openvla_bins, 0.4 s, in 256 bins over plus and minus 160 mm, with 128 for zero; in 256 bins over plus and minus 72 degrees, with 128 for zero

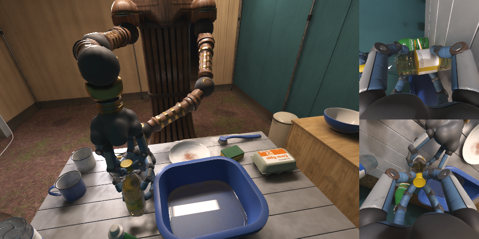R -157 130 507, 4 86 51, 99 2 -12, 31, tips 0 -25 178, 26 0 178, 1 25 178, -24 0 178. L -153 243 582, 6 66 -75, -68 57 45, 81, tips 0 51 178, 50 1 178, -1 -50 178, -50 0 178. Camera 583, -5 -86 -50

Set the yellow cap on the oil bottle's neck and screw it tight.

128 128 128 131 191 165 20 128 128 128 128 128 128 128 128 128 128 128 128 128 128 128 128 128 128 86 128 128 128 128 128 128 128 128 128 128 128 128
